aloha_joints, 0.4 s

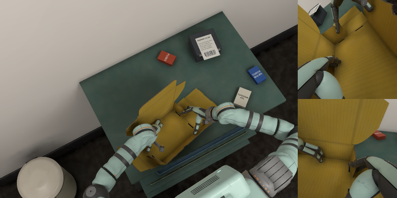R joints 10 54 -22 119 66 -59 81, 421 -199 832, -6 67 -74, 97 -15 -21, 81, tips 13 -15 101, 22 96 101, -2 97 101. L joints 68 24 -71 87 79 -77 42, 452 -42 815, -14 22 -97, -52 81 26, 81, tips 13 31 89, 18 -110 89, 3 -111 90. Torso joints 247. Base. Camera 37 166 2469, 33 -16 -93, -56 -82 -5
[1.194, 0.414, -1.234, 1.526, 1.384, -1.348, 0.726, 1.00, 0.013, 0.031, 0.089, 0.018, -0.110, 0.089, 0.003, -0.111, 0.090, 0.175, 0.936, -0.382, 2.084, 1.152, -1.023, 1.420, 1.00, 0.013, -0.015, 0.101, 0.022, 0.096, 0.101, -0.002, 0.097, 0.101, 0.247, 0.000, 0.000, 0.000]

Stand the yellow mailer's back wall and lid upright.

[1.058, 0.439, -1.229, 1.624, 1.078, -1.217, 0.883, 1.00, 0.013, 0.031, 0.089, 0.018, -0.110, 0.089, 0.002, -0.110, 0.092, 0.204, 0.897, -0.417, 2.091, 1.152, -1.070, 1.506, 1.00, 0.013, -0.026, 0.095, 0.001, 0.111, 0.082, 0.013, 0.074, 0.100, 0.247, 0.000, 0.000, 0.000]
